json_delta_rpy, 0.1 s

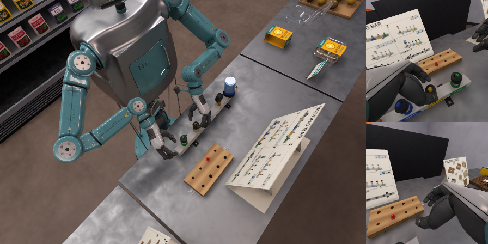R 414 -200 171, 44 37 -82, 65 -76 0, 44, tips 15 17 125, 22 76 126, 4 77 126. L 388 -28 116, -11 -41 -90, -99 0 12, 41, tips 15 -21 125, 21 -73 126, 4 -82 125. Base. Camera 775 -449 1049, -39 35 -85, 76 64 -9

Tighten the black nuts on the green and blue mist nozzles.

{"left": {"grip": 0.47, "middle": {"middle_x": 0.0, "middle_y": 3.2, "middle_z": 0.2}}}
